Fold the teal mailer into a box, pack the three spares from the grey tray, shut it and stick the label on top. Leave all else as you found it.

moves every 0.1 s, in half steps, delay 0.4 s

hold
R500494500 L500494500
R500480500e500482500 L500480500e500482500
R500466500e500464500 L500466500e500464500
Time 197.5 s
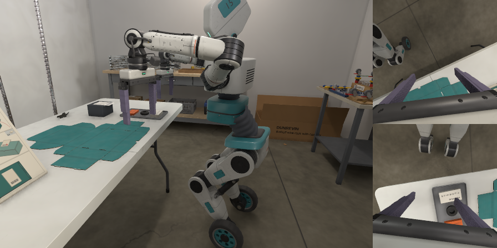C520 R465577599500600500451500413128e525521643 L459562433500600500451500413128e533504425

R500460500e500458500 L500460500e500456500
R500464500e500462500 L500464500e500460500
R500476500e500474500 L500474500e500472500
hold
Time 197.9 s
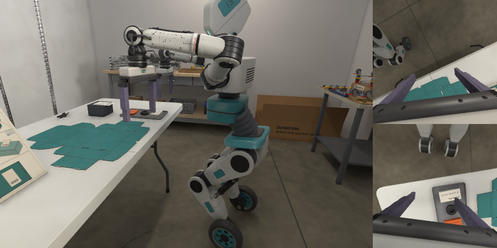C520 R465572599500600500451500413128e525517643 L459558433500600500451500413128e533500425

hold
hold
hold
hold
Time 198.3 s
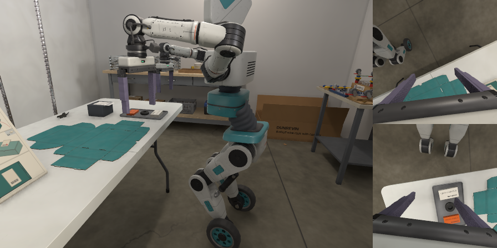C520 R465567599500600500451500413128e525511643 L459552433500600500451500413128e533494425

hold
L496502503499502502500
L490504506501504503500
L484506510504508506500
L477508516504512511500
L470510521504516515500
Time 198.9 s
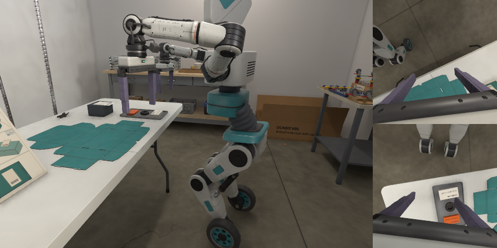C520 R465567599500600500451500413128e525511643 L459552433499600500450499413128e533495425

L460510527505518518500e500510496
L454508535506522520500e500510496
R500500500 L449508542506526525500e496518494
L443506550507528528500e497524492
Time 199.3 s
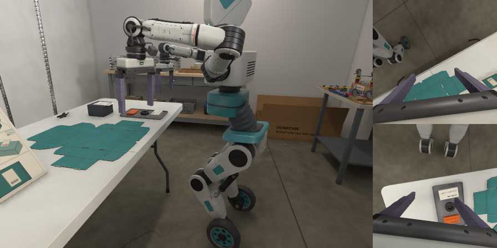C520 R465567599500600500451500413128e525511643 L454554437492600503443498418128e533497424

L438500559507532532500e495524493
L436492569507534537500e495526493
L433484579508536539500e493528492
L433474588508540544500e490528493
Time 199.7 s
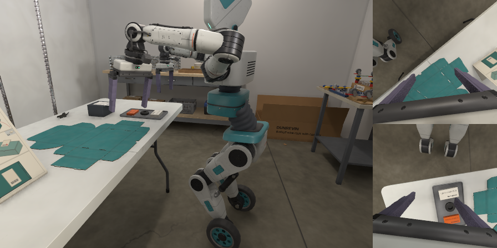C520 R465567599500600500451500413128e525511643 L443556446476596510430490430128e532501423

L435464597505542549500
L438452605505542554500
L442446612502542556500
L442446614495542562500
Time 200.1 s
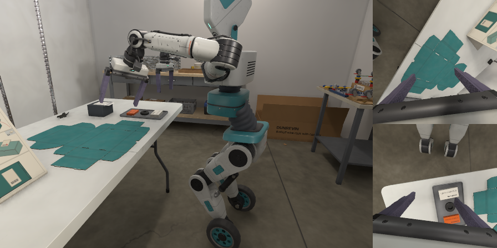C520 R465567599500600500451500413128e525511643 L428553463454585525418470451128e530507421

L446458612486538560500
L455480598480532550500e445518504
L465498585478528541500
L473506583477526538500
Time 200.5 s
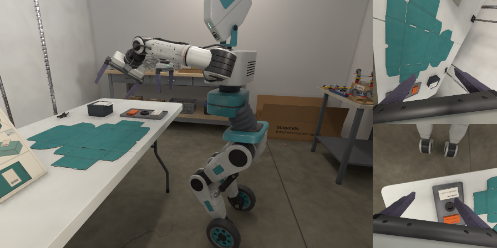C520 R465567599500600500451500413128e525511643 L415542487433561543427436477128e524513420

L483508590478528536500
L493504597482530538500
L502500601483534540500
L508488599482536547500
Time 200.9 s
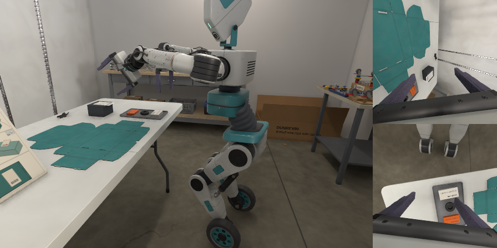C520 R465567599500600500451500413128e525511643 L407540507426544551450413504128e512516422

L507476590480536555500
L506464579479536561500
L507456568476536568500
L509458560471534575500
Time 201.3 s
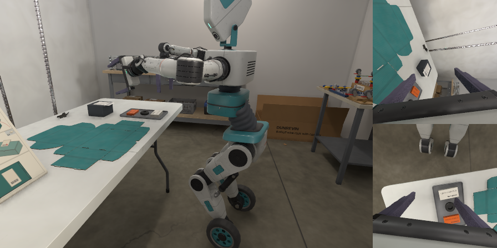C520 R465567599500600500451500413128e525511643 L407539529430529565484405525128e500519425

L515468556468534576500
L524482556465534576500
L532498553462536575500
L537516551461536572500
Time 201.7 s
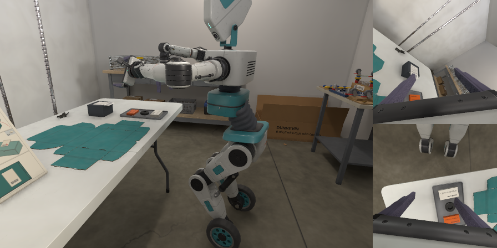C520 R465567599500600500451500413128e525511643 L409531545440509579540417540128e492522429

L539536548459536571500
L538552541455536569500
L534568530454536567500
Re502500501 L532578522453538564500e473498523
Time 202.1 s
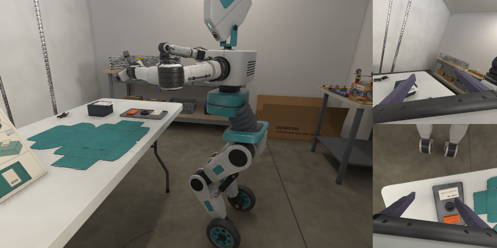C520 R465567599500600500451500413128e525511643 L416530557460504592586466539128e485524433

L538584518450544562500e469492523
L549580517449554564500e466492530
L563566513452562559500e464492534
L573542509459564549500e466488537
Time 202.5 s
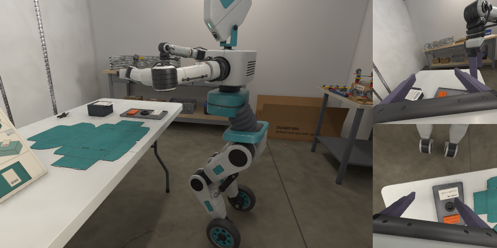C520 R465567599500600500451500413128e525511643 L424544564481521596596525513128e479525438

L579522503463562540500e469480536
L577516493467560535500e472476535
L570516483468560534500
L561518474467556531500
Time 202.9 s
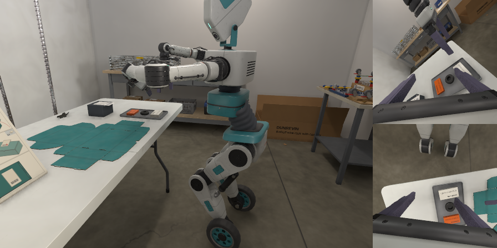C520 R465567599500600500451500413128e525511643 L437558567507551586569559459128e472523445

L550520466466552530500
L538522458466550530500
L526522455466546530500
L513518455468542529500
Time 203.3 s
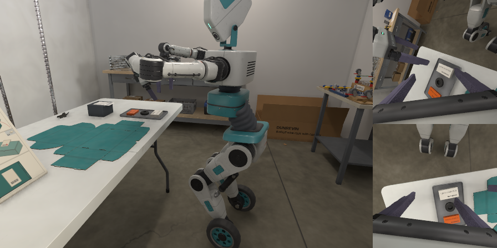C520 R465567599500600500451500413128e525511643 L452562564524574563526558423128e466518452

L503512457469536527500
L498506459471532524500
L493502463473528523500
L492498467477522520500
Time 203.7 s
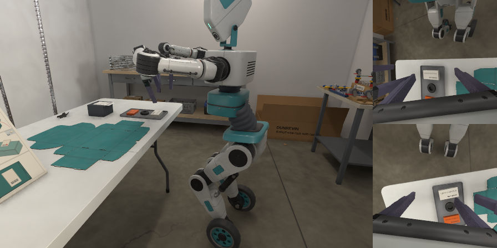C520 R465567599500600500451500413128e525511643 L458566554521592533484537408128e463514459

L489496472481518517500
L489496477484514515500
L493496483489512510500
L494496488490508506500
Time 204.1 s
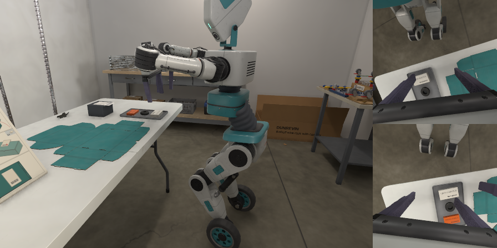C520 R465567599500600500451500413128e525511643 L457567546509599511460514409128e461510465

L496498494494504504500
hold
hold
hold
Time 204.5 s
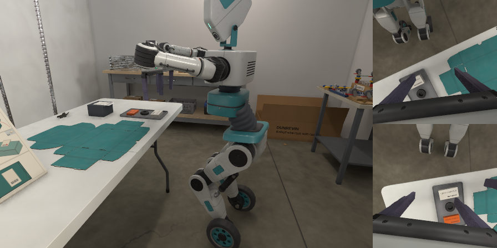C520 R465567599500600500451500413128e525511643 L455566542501600501451501413128e460508467

B500500503
B500500508
B501500513
B501500519
B501500525
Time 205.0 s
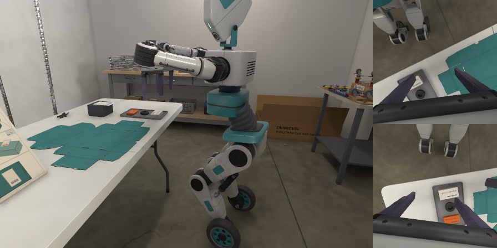C520 R465567599500600500451500413128e524511643 L455566541500600500451500413128e460508467

R501500498 L499500497 B501500531
B502500536
R499500497 B502500542
B502500547
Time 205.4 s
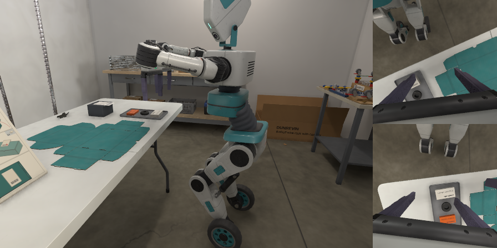C520 R462567593500600500456500410128e519511641 L455566535500600500456500410128e464508461

B503500551
B503500556
L500500500 B503500560
B503500564
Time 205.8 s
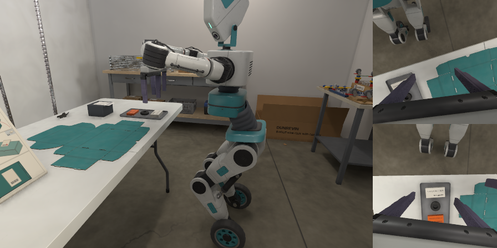C520 R456567579500600500468500405128e506511633 L456566521500600500468500405128e475508449

B503501568
B503501572
L501500498 B504500574
B504500577
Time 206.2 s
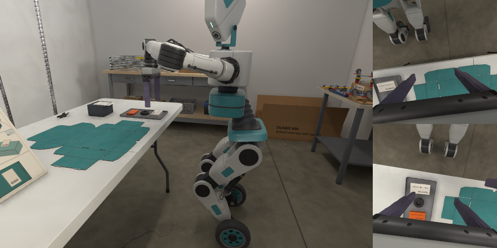C520 R450567558500600500485500401128e489511621 L461566501500600500485500401128e492508433

R500500500 B504500579
B503500581
B504500583
B504501584
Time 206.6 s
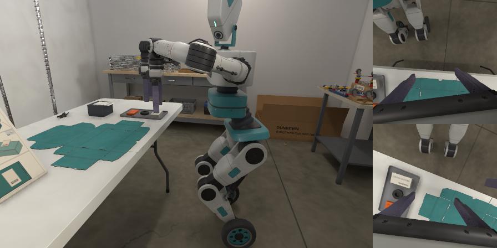C520 R448567531500600500508500400128e473511601 L472566478500600500508500400128e518508419

B504501584
B504500584
B504500585
B504500584
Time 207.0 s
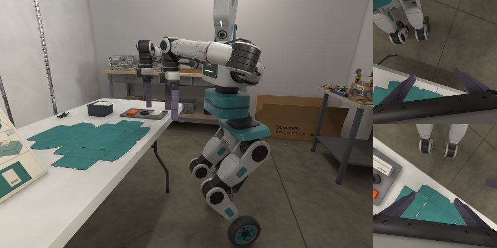C520 R454567501500600500533500406128e460511575 L490566455500600500533500406128e549508410

B504500583
B504500581
B504501580
B504501578
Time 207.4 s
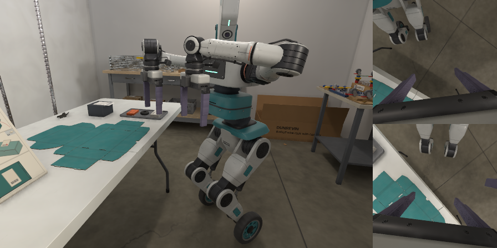C520 R467567473500600500556500417128e454511546 L513566438500600500556500417128e582508410

B503500575
B503500572
B503500569
B503500565
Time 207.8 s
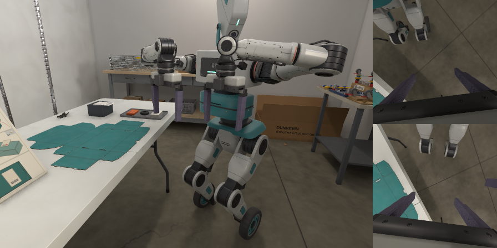C520 R486567450500600500575500433128e455511518 L539566428500600500575500433128e613508418

B503500561
B503500557
B503500553
B502500548
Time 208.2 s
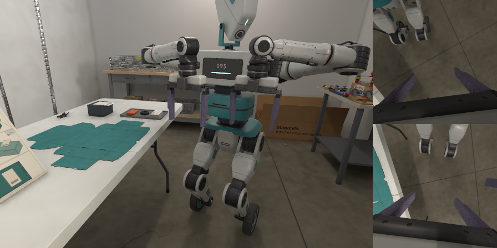C520 R506567435500600500587500451128e461511495 L563566425500600500587500451128e637508430

B502500543
R497500501 B502500537
L498500499 B502500532
B501500527
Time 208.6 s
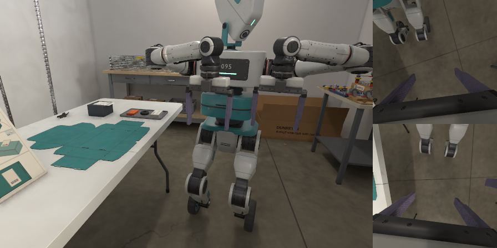C520 R523567427500600500594500466128e470511478 L581566426500600500594500466128e654508443

B501500521
B501500515
L498500499 B500500509
B501500504
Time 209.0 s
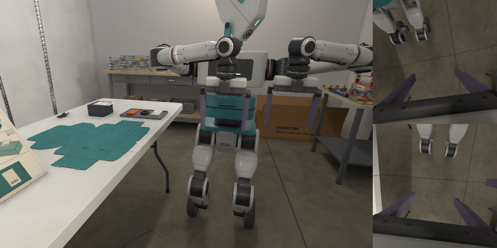C520 R535567423500600500597500475128e476511469 L593566428500600500597500475128e663508452

B506500501
R498500499 B516500500
B528500499
B539500499
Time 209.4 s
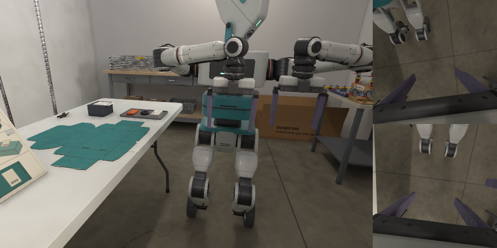C520 R538567422500600500598500479128e478511466 L596566428500600500598500479128e665508455

B549500500
B556500500
B561500500
B564500500
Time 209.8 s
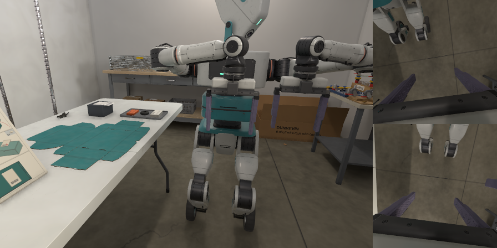C520 R535567411500600500598500478128e475511455 L593566418500600500598500478128e663508444

B564500500
B563500500
B560500500
B554500500
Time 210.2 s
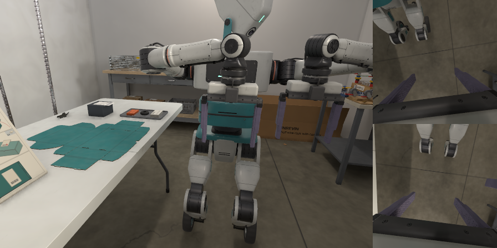C520 R530567385500600500598500478128e470511429 L588566392500600500598500478128e657508419

B546500500
B537500500
B526500500
B515500500
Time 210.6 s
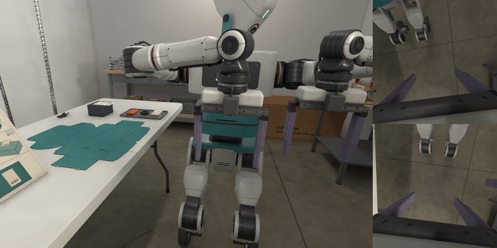C520 R524567359500600500598500478128e464511404 L582566366500600501598500478128e651508393

B505500499
B500500495
B499500488
B501500481
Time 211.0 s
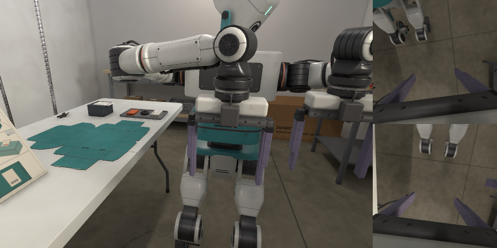C520 R521567347500600500598500478128e461511391 L579566354500600501598500478128e649508381

B502500475
L498500499 B502500468
B502500462
R497500501 B503500456
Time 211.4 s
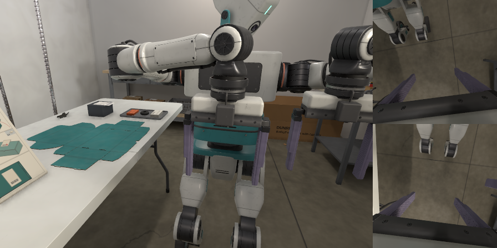C520 R518567348500600500597500475128e459511394 L576566353500600500597500475128e646508377

B504500450
B504500444
L497500501 B503500440
B503500435
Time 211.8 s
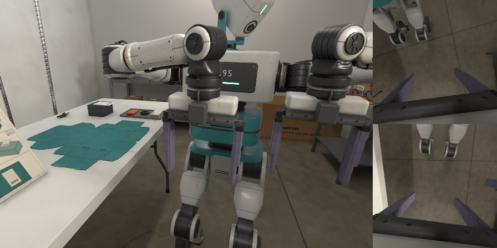C520 R504567351500600500593500464128e451511403 L562566349500600500593500464128e635508365

B504500431
B504500427
B504500424
R499500502 B504499422
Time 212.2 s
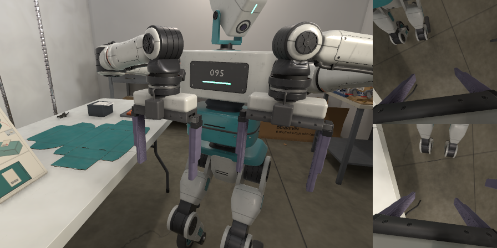C520 R484567359500600500585500448128e441511420 L540566346500600500585500448128e615508349

B505499420
B505500418
B505500417
L500500500 B504500417
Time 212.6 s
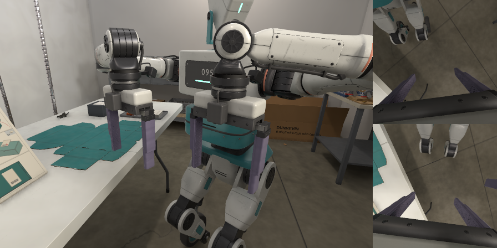C520 R460567374500600500571500430128e433511443 L513566348500600500571500430128e585508334

B504499417
B505499417
B505500418
B504500420
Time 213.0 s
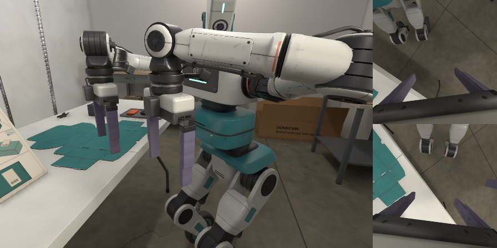C520 R439567396500600500551500414128e430511470 L484566358501600500551500414128e551508325

B504500423
B504500426
B504500430
B504500433
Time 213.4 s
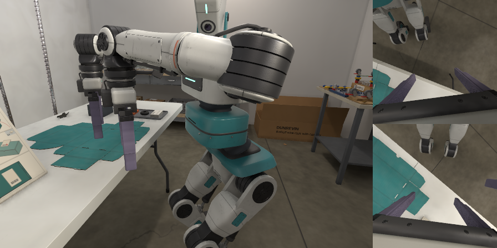C520 R425567422500600500528500404128e435511496 L458566374501600500528500404128e515508326

B504500438
B503499442
R501500498 L501500498 B503499448
B503500453
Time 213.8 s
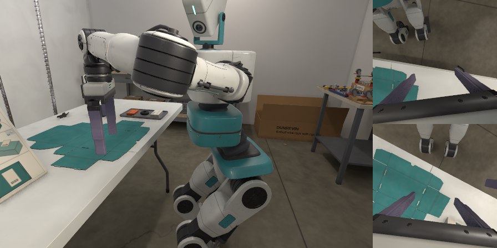C520 R418567447500600500506500400128e444511517 L440566394501600500506500400128e485508334

B502500459
B502500465
B502500472
B501500478
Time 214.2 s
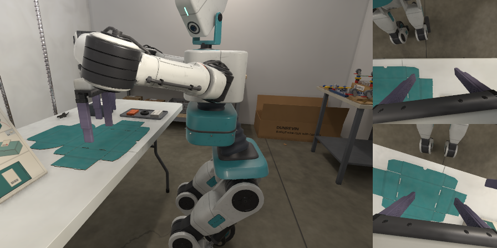C520 R417567467500600500490500400128e453511532 L430566410500600500490500400128e464508344

R499500497 L501500498 B501500485
B500500492
L499500497
hold
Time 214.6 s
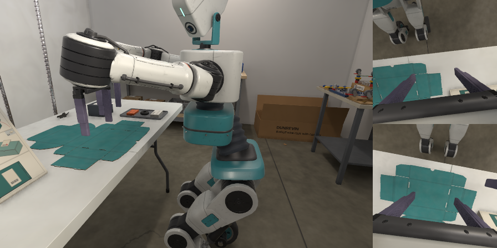C520 R417567478500600500481500402128e459511539 L425566420500600500481500402128e454508351

hold
hold
R487512540500500500460 L470512525503500499460
R474522581500500500460 L441524549504500500460
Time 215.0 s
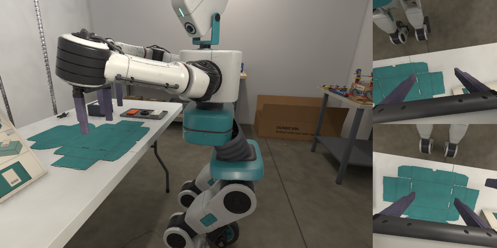C520 R417567479500600500480500402128e460511540 L425566421500600500480500402128e452508352

R468528598500500500460 L431530560503500499460
R468526593500500500500 L431528560504500500460
R469524592500500500460 L430528557504500500460
R469526596500500500460 L429530559506500501460
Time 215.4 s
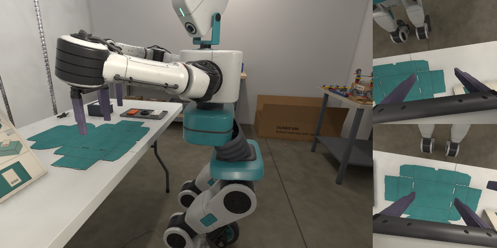C520 R415569487500600500480500402128e462513545 L418568426501600502480502402125e448508357

R469526596502502501460 L429530559505500503460e470508566
R470526594502502501460 L429528559505500503460
R468526593502500501461 L429528559504500500470
R468526593 L429528559504500500500
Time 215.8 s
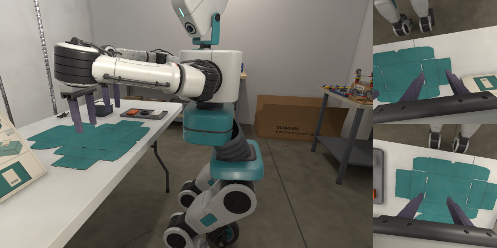C520 R408575508500600499480499402058e466516556 L403575439502600505480505402049e440511371

R467530591 L431532560505500503500
R464534585 L434536559505500503500
R453544564 L440542555
R444552542 L449548551
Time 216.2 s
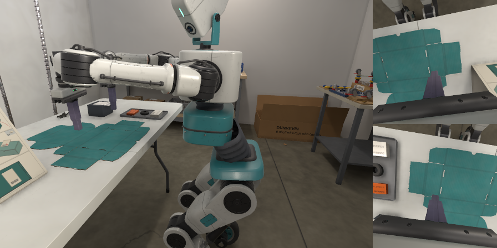C520 R401581529500600500479500402000e469519561 L388581452503600508480508402000e434515389

R459538520 L468536534
L487514514
hold
R498498499
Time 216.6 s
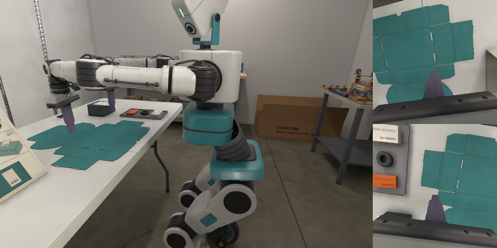C520 R391590544500600500479500402000e466524556 L375590464503599510479510403000e433521412

hold
R501502498 L500502500
R510532498 L505532498501500507500
R519568498 L513572495503498512500
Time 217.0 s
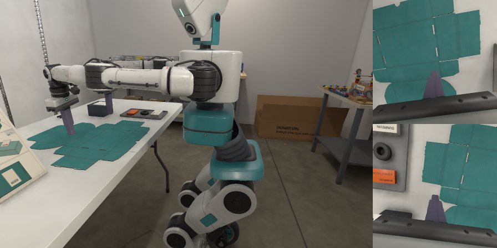C520 R390592545500600500479500402000e464525553 L374592466502599510479510403000e434523415

R515572496 L513578495504498511500
R507550495 L507556499
R502524496 L502530501
R498510499
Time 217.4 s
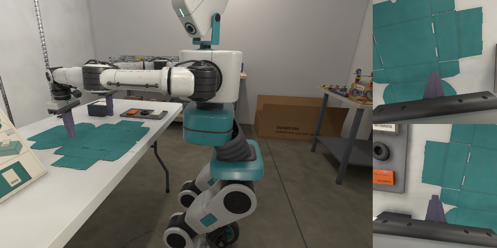C520 R392599544500600501479500402000e466528556 L375600465497599511479510403000e433526408

R497504501
hold
hold
R497504496 L500520500
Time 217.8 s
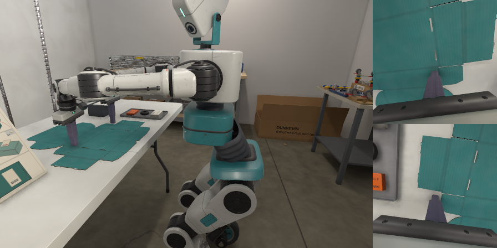C520 R393606544500600500479500402000e466531556 L376605465494599512480511403000e433528405

R496506489 L500522500
R494506484
R493504477
R493504479
R494502484
R494494484
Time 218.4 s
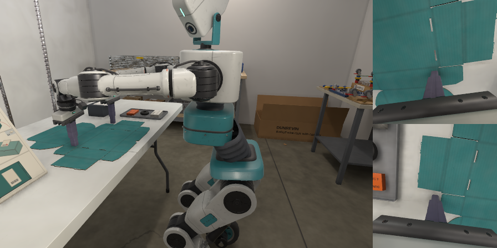C520 R393606543500600501479501402000e466531555 L376605465495599512480511403000e433528405

R494482484
R494468480490498502500
R493462472483498503500
R491460463473498505500
